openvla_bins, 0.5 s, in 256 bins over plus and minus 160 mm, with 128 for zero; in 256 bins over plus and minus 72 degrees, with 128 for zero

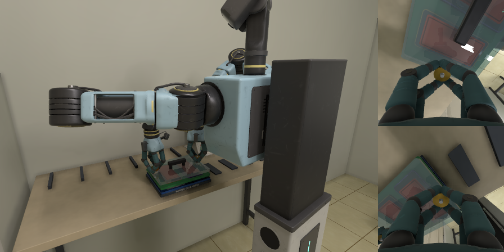R 36 138 925, 1 96 28, 99 3 -15, 0, tips 20 -6 132, 19 6 131, -19 10 132, -19 -5 131. L -140 168 835, 2 96 27, 79 15 -60, 0, tips 21 3 129, 19 -10 130, -19 -1 128, -19 12 130. Base. Camera 1267, -1 -96 -27

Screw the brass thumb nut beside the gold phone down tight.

128 128 128 128 128 128 70 129 106 131 128 153 132 127 154 133 128 102 132 128 128 128 128 128 128 72 129 145 131 128 106 132 128 105 132 128 148 132 128 128 128
